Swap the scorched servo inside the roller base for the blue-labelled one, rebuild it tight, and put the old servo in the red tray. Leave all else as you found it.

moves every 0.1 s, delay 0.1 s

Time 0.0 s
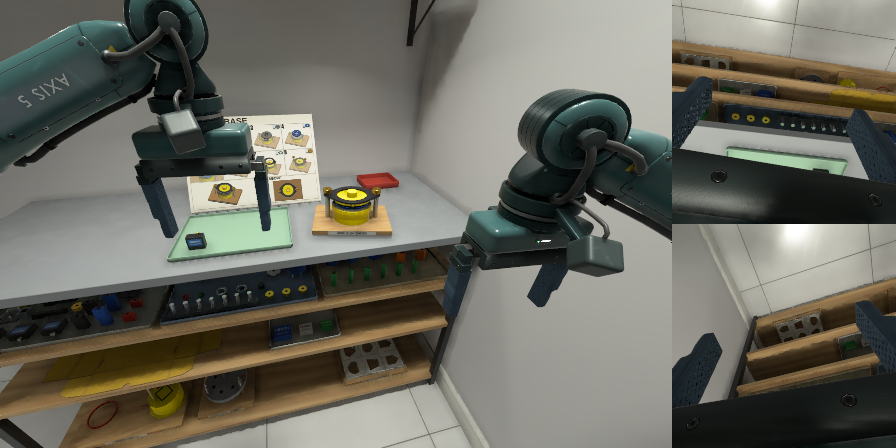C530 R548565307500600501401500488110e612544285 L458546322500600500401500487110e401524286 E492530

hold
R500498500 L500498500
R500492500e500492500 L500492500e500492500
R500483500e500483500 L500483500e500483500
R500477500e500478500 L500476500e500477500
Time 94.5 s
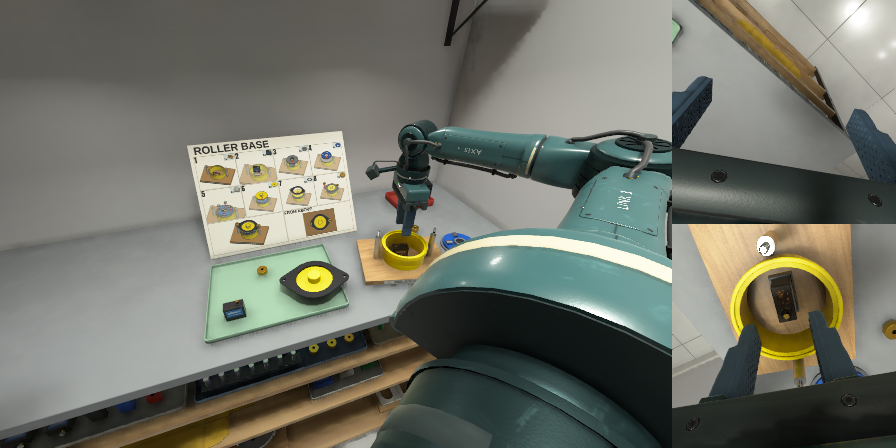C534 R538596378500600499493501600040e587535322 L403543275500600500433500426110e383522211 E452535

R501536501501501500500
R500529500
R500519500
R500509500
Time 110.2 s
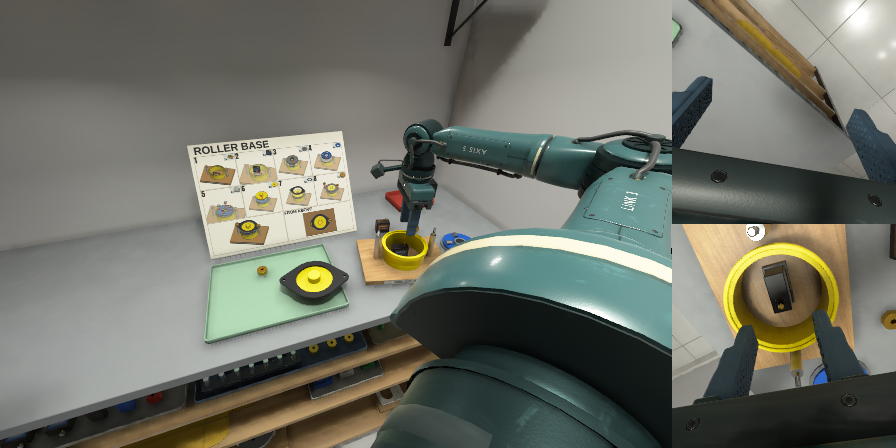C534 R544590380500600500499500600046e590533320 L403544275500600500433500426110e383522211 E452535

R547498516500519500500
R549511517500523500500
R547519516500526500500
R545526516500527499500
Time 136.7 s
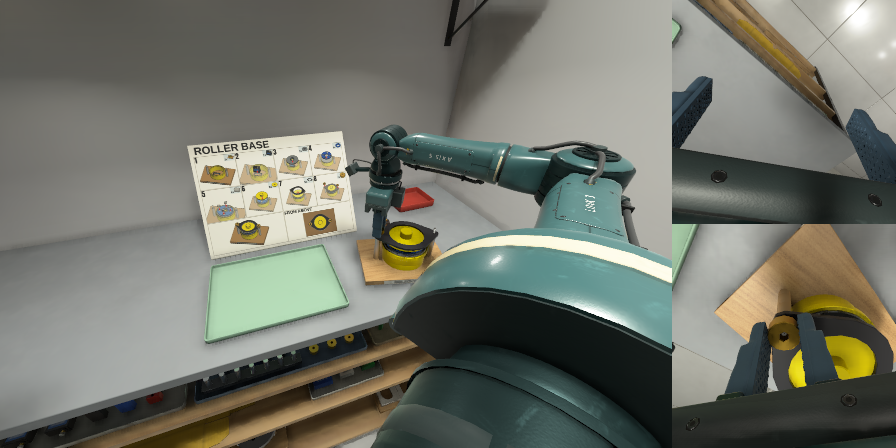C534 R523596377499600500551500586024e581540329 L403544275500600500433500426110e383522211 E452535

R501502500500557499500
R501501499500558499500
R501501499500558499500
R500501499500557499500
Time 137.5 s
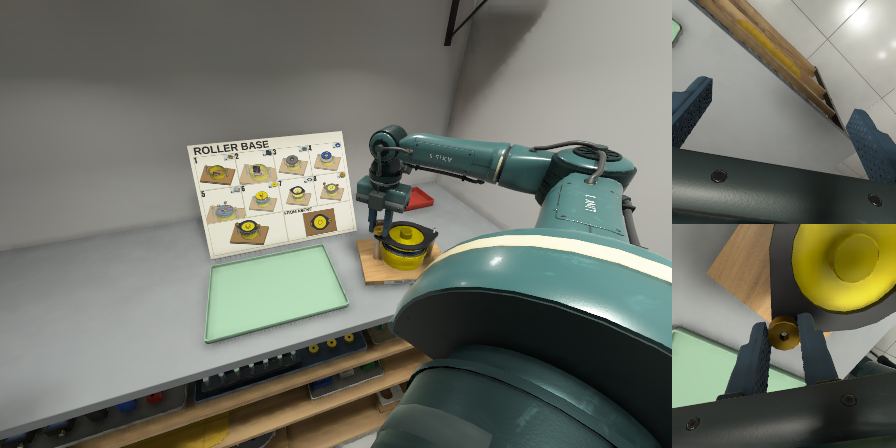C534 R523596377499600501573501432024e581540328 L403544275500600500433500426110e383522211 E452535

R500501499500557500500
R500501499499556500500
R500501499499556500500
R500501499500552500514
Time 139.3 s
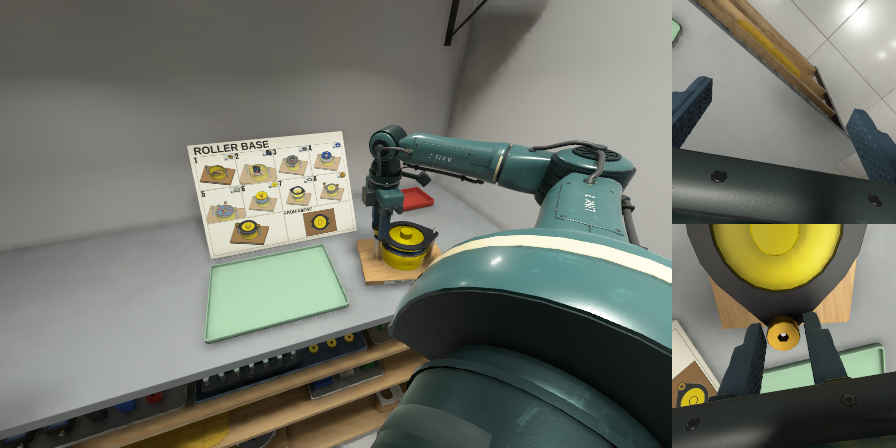C534 R523596377500600500542500409032e581540329 L403544275500600500433500426110e383522211 E452535

R500500500500444500500
R500500500500443500500
R500500500500443500500
R500500500499444500500
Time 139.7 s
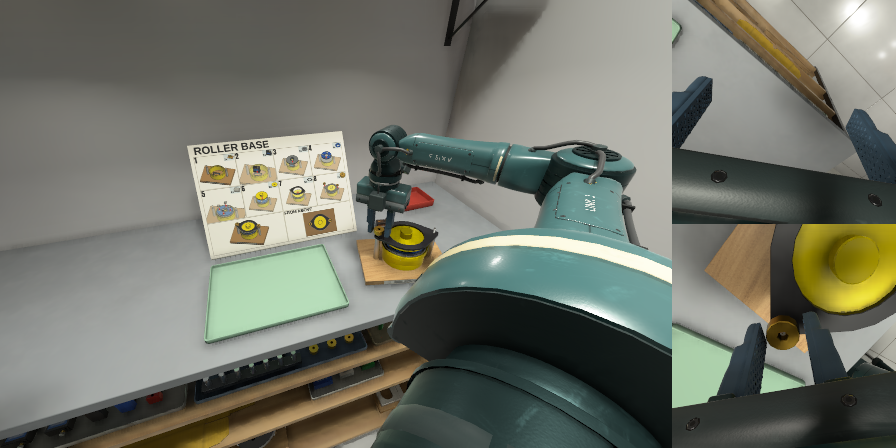C534 R523596377500600500596500471032e581540328 L403544275500600500433500426110e383522211 E452535

R500500500499444500500
R500501500500443501500
R500500500500443501500
R500500500500444500500
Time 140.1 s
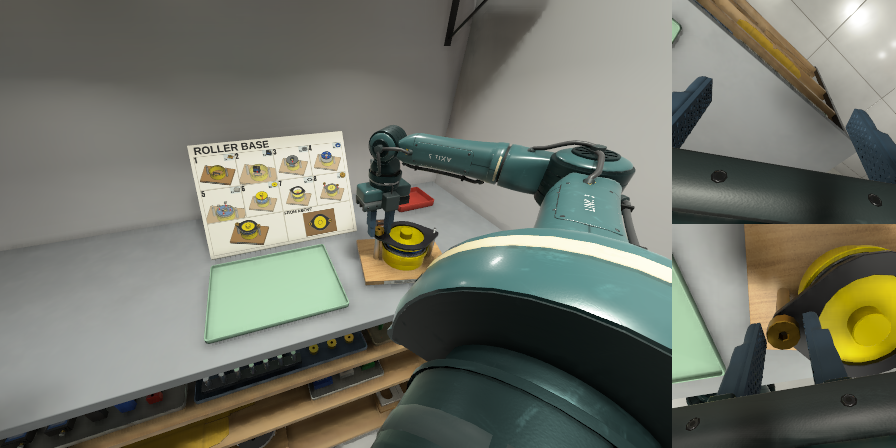C534 R523597377500600500586500551032e581540328 L403544275500600500433500426110e383522211 E452535

R499500500500443500500
R500500500500443500500
R500500500500443500500
R500500500500444500500
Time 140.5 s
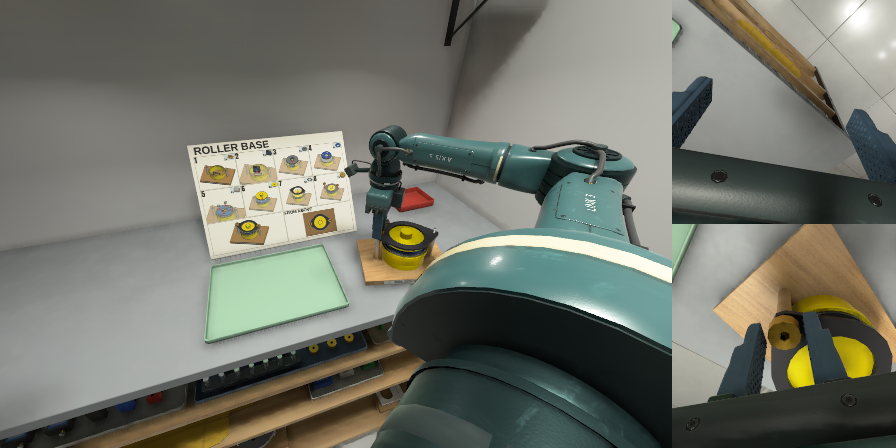C534 R523596377500600500520500598032e581540328 L403544275500600500433500426110e383522211 E452535

R500500500499444500500
R500500500499444500500
R500500500500444500500
R500500500500443500500
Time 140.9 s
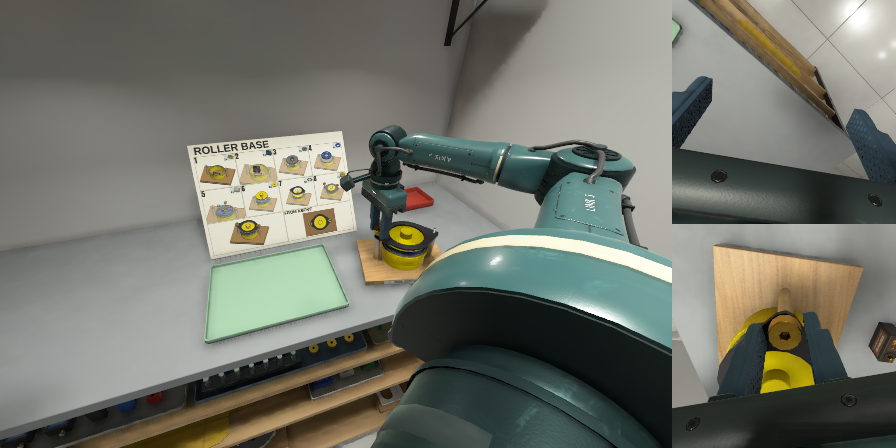C534 R523596377500600500450500586032e581540329 L403544275500600500433500426110e383522211 E452535

R500500500500443500500
R500501500499444500500
R500500500499444500500
R500500500500447500468
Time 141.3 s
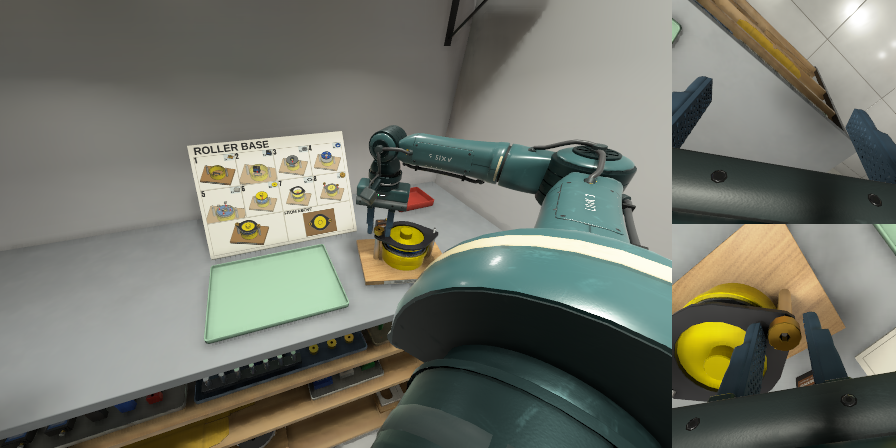C534 R523597377500600500402500521032e581540329 L403544275500600500433500426110e383522211 E452535

R500500500500466500500
R500500500500487500500
hold
hold
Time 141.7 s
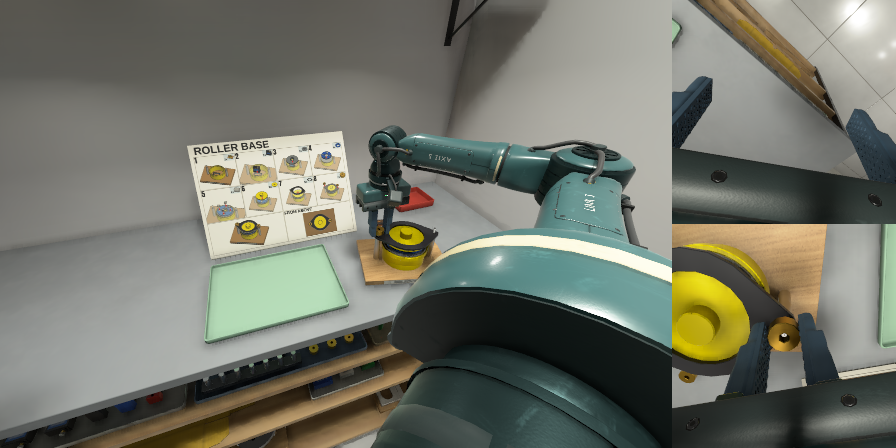C534 R523597377500600500405500470024e581540329 L403544275500600500433500426110e383522211 E452535

hold
hold
R500500500500523500500
R500500500500547500500
R500500500500556500500
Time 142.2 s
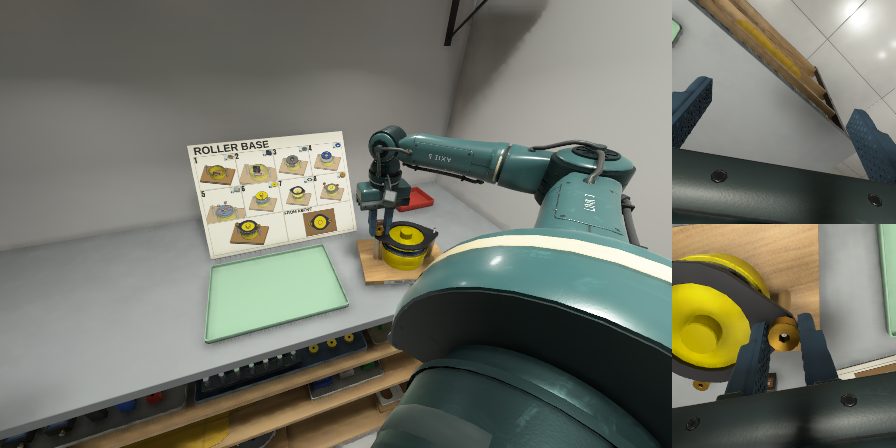C534 R523597377500600500400500492024e581540329 L403544275500600500433500426110e383522211 E452535

R500500500500556500500
R501500500501556500500
R501500500501557500500
R501500500500556500500
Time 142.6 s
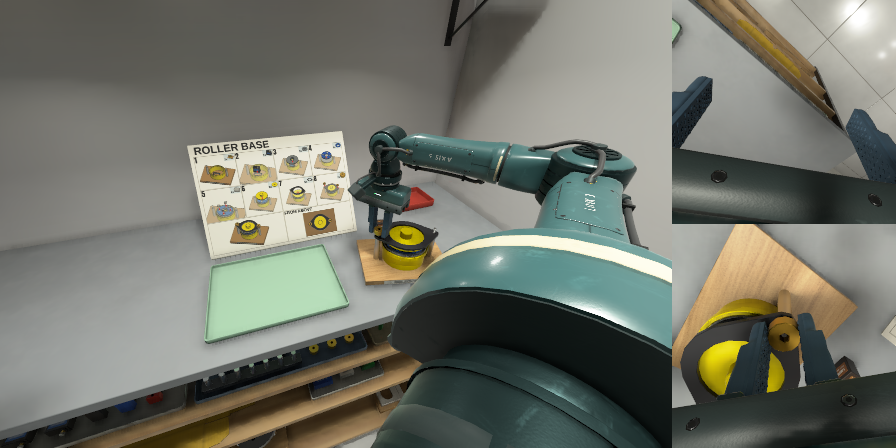C534 R523597377500600500435500576024e581539328 L403544275500600500433500426110e383522211 E452535

R501500500500556500500
R501500500500557499500
R501500500500557499500
R501500499500557500500
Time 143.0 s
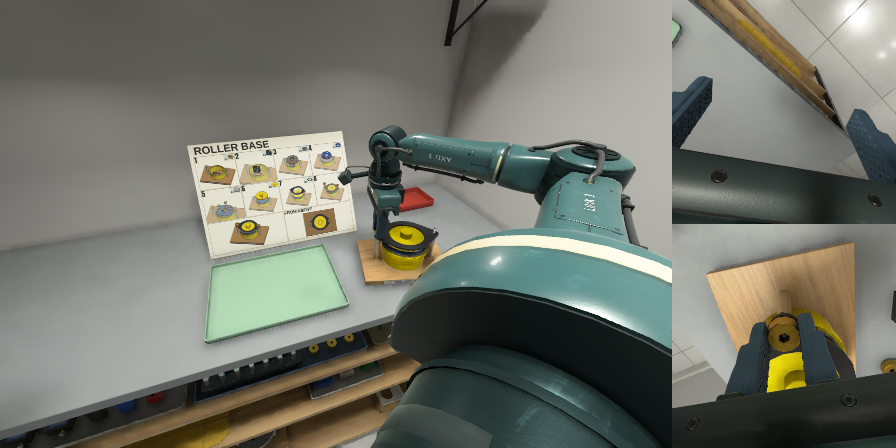C534 R523597377500600500513500599024e581540329 L403544275500600500433500426110e383522210 E452535

R501500499500556500500
R501500499500556499500
R501500499500556499500
R501500499500557499500
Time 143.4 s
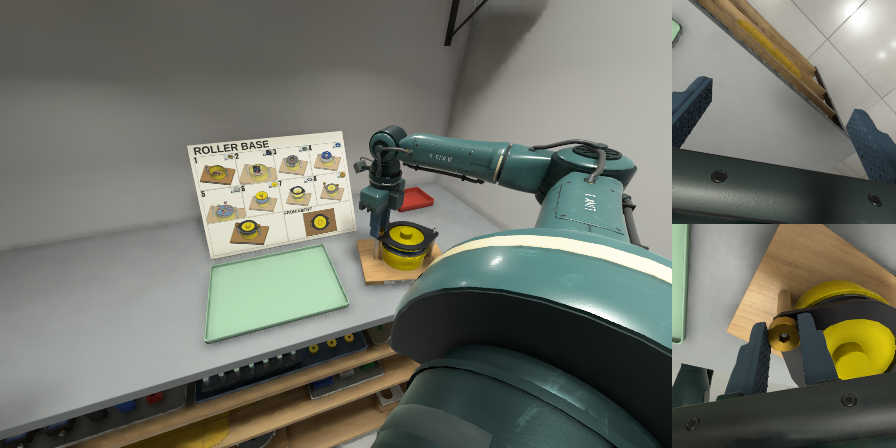C534 R523597377499600500576500566024e581539328 L403544275500600500433500426110e383522210 E452535

R501500499500557499500
R501500499500556500500
R501500499500556500500
R500500499500556499500
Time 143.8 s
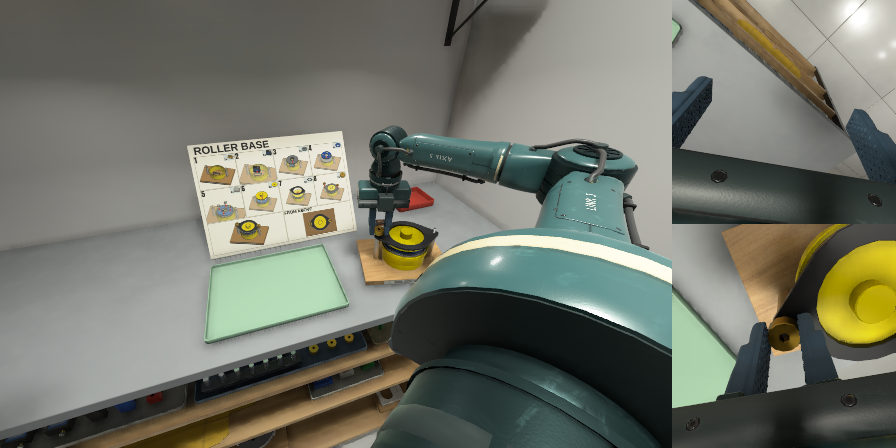C534 R523597377499600501597501478024e581539328 L403544275500600500433500426110e383522210 E452535

R500500499499557499500
R500500499500556500500
R500500499500557500500
R500500499500556500500
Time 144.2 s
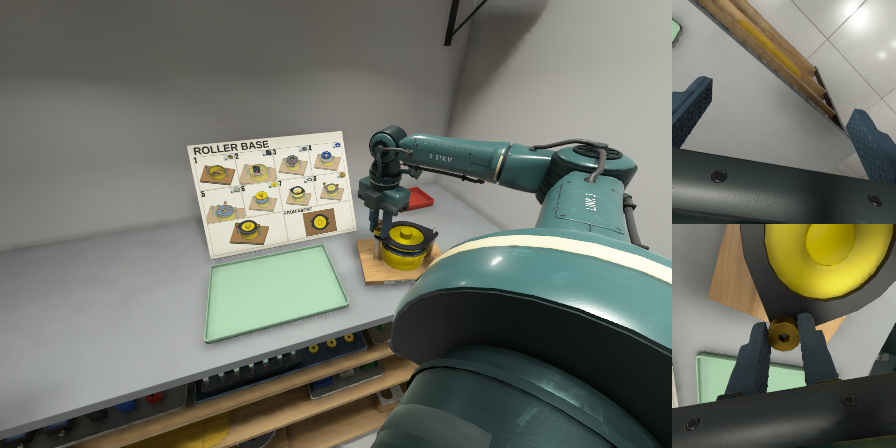C534 R523597377500600501558501418024e581539328 L403544275500600500433500426110e383522210 E452535

R500500499500556500500
R500500499500557500500
R500500499500553500514
R500500499500534500508
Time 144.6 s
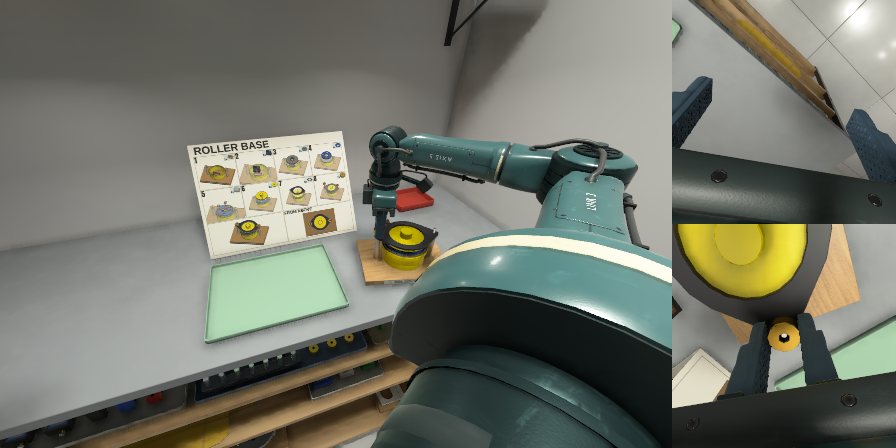C534 R523597377500600500470500405025e581539328 L403544275500600500433500426110e383522210 E452535

hold
R500500501500502500500
hold
hold
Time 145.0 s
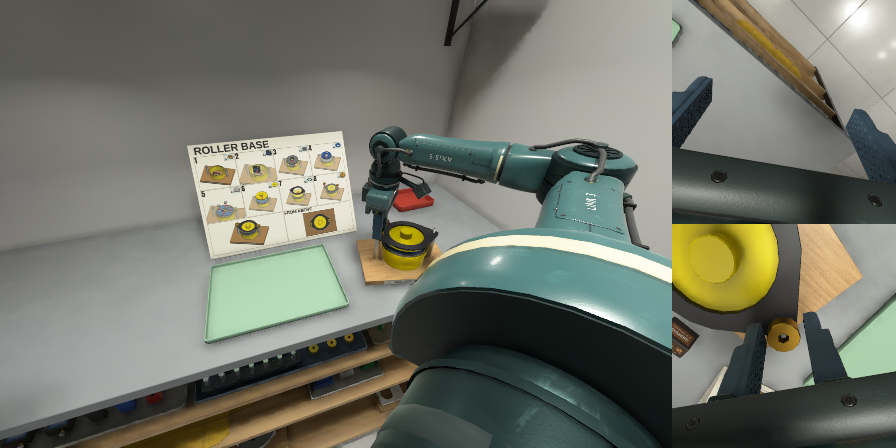C534 R523597377500600500459500409032e581539328 L403544275500600500433500426110e383522210 E452535

hold
R500500500500476500500
R500500500500453500500
R500500500500445500500
R500500500500444500500
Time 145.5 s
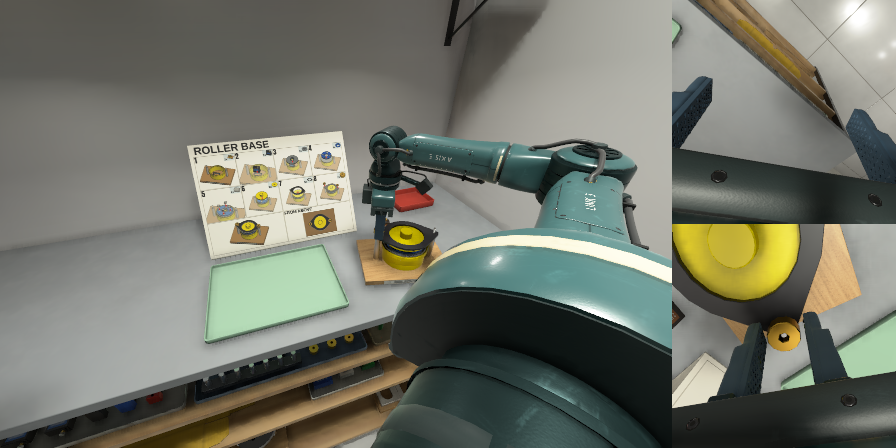C534 R523597377500600500502500400032e581539328 L403544275500600500433500426110e383522211 E452535

R500500500500444500500
R500500500500444500500
R500500500499444500500
R500499500499443500500
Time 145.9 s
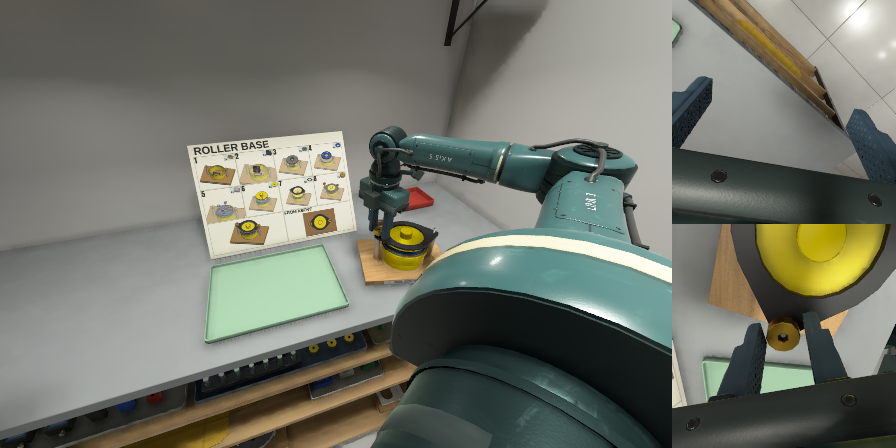C534 R523597377500600500568500426032e581539328 L403544275500600500433500426110e383522211 E452535

R500500500500443500500
R500500500500443500500
R500500500500444500500
R500500500500444501500
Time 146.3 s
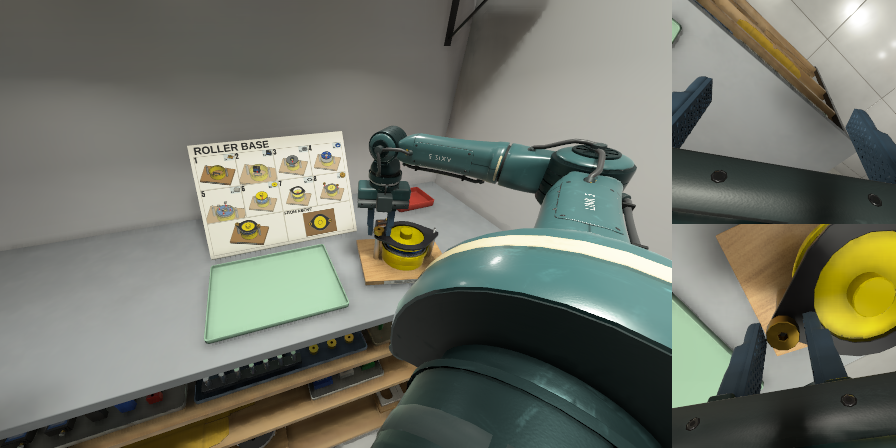C534 R523597377500600500599500512032e581539329 L403544275500600500433500426110e383522211 E452535

R500500500500444501500
R500500500500444500500
R500500500500444500500
R500500500500444500500
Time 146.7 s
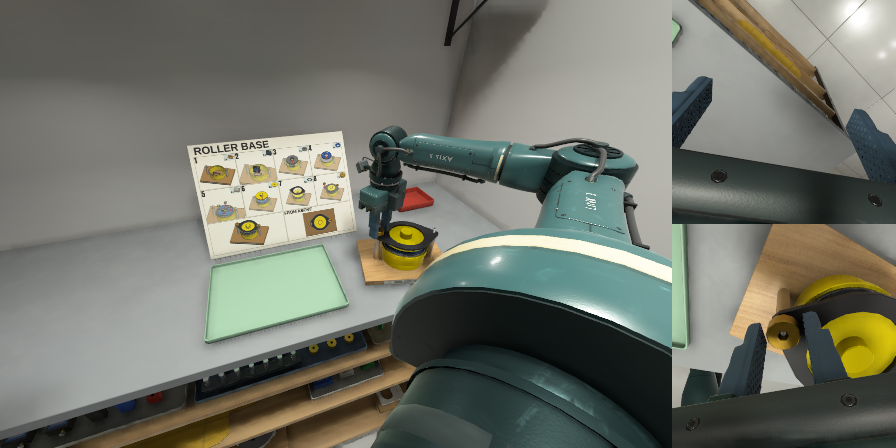C534 R523597377500600500558500582032e581539328 L403544275500600500433500426110e383522211 E452535

R500499500500444500500
R500499500500443500500
R500500500499443500500
R500500500499443500500
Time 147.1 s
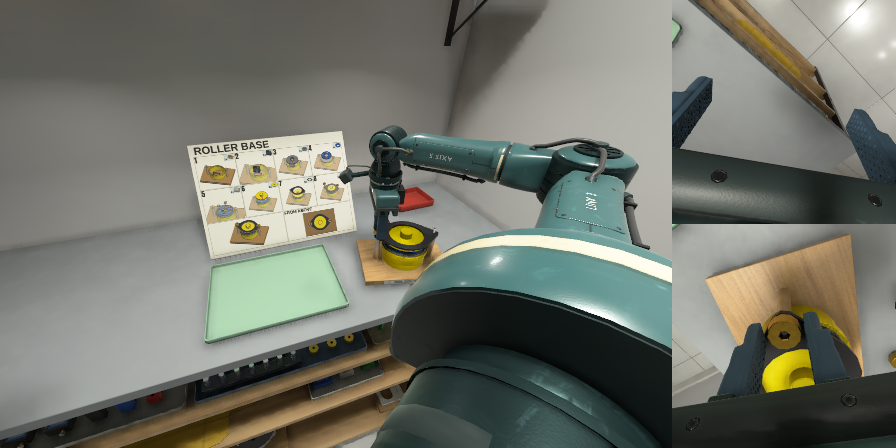C534 R523596377500600500478500598032e581539328 L403544275500600500433500426110e383522211 E452535

R500500500500444500500
R500500500500444500500
R500500500500444500500
R500500500500444500500
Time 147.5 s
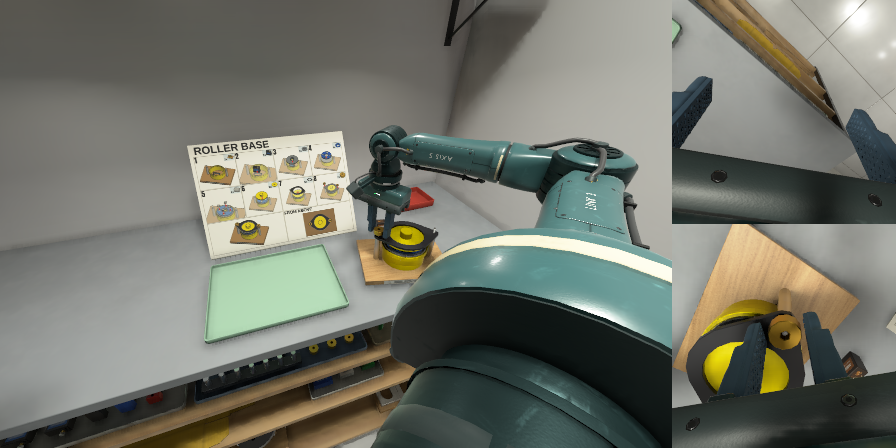C534 R523596377500600500413500549032e581539329 L403544275500600500433500426110e383522211 E452535

R500500500500444500500
R500500500499447500468
R500500500499466500500
R500500500500487500500
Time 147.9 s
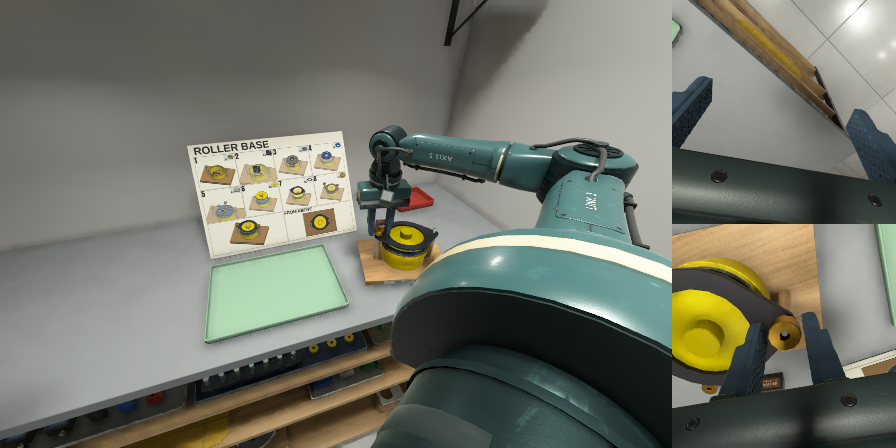C534 R523596377500600500403500474025e581539329 L403544275500600500433500426110e383522211 E452535

hold
hold
R500500500500524500500
R500500500500547500500
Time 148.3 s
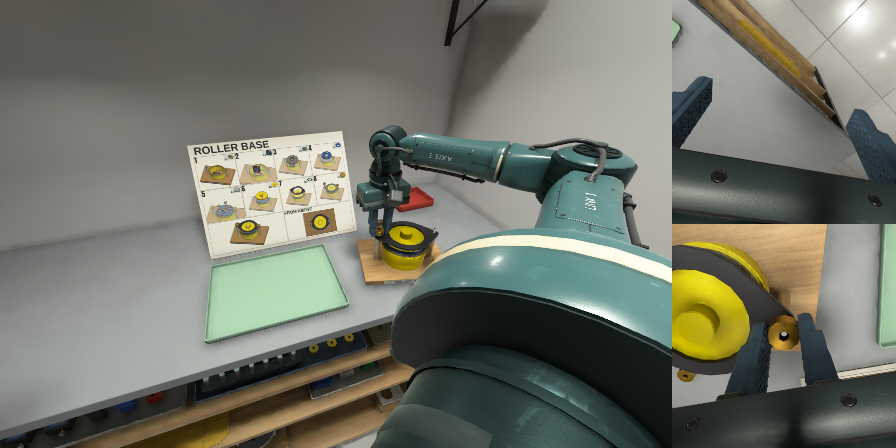C534 R523596377500600500404500473024e581539328 L403544275500600500433500426110e383522211 E452535

R500500500500555500500
R500500500500556500500
R500500500500557500500
R501500500500556499500
